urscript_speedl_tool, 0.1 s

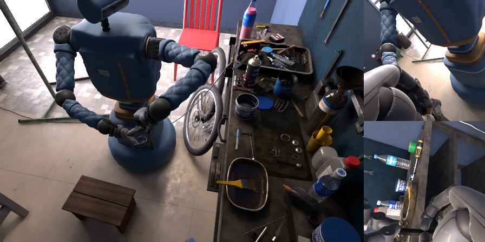R -135 792 594, 95 -22 23, 31 42 -85, 0, tips 18 36 108, 24 52 109, 6 45 63, -14 43 56. L -139 737 592, 0 100 0, 75 0 -66, 8, tips 17 -36 122, 25 -60 124, 6 -60 123, -13 -40 62. Camera 876, 0 76 65, 100 0 0

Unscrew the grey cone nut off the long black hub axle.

speedl(in_tool([0.000, 0.000, 0.000, 0.00, 0.00, 0.00]), a=5) # right
rq_move(255) # right
set_thumb([0.000, 0.000, 0.000]) # right
set_index([0.000, 0.000, 0.000]) # right
set_middle([0.000, 0.000, 0.000]) # right
set_ring([0.000, 0.000, 0.000]) # right
speedl(in_tool([0.000, 0.000, 0.000, 0.00, 0.00, -2.06]), a=5) # left
rq_move(254) # left
set_thumb([0.000, 0.000, 0.000]) # left
set_index([0.000, 0.000, 0.000]) # left
set_middle([0.000, 0.000, 0.000]) # left
set_ring([0.000, 0.000, -0.010]) # left
